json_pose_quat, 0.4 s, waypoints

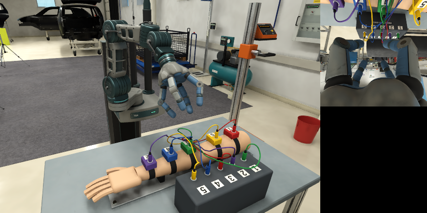R 670 -11 286, 71 3 -70, 47 73 50, 73, tips 0 -47 158, 47 0 158, 0 45 158, -42 0 157. Base. Camera 1150 -339 552, -81 40 -42, 44 90 1
{"arm": {"position": [0.670, -0.011, 0.286], "rotation": [0.352, 0.335, 0.860, 0.155], "gripper": 0.073, "thumb": [0.000, -0.047, 0.158], "index": [0.047, 0.000, 0.158], "middle": [0.000, 0.045, 0.158], "ring": [-0.042, 0.000, 0.157]}, "base": [0.000, 0.000, 0.000]}

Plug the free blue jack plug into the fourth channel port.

{"arm": {"position": [0.629, -0.009, 0.304], "rotation": [0.349, 0.335, 0.862, 0.154], "gripper": 0.076, "thumb": [0.000, -0.048, 0.158], "middle": [0.000, 0.047, 0.158], "ring": [-0.047, 0.000, 0.158]}}
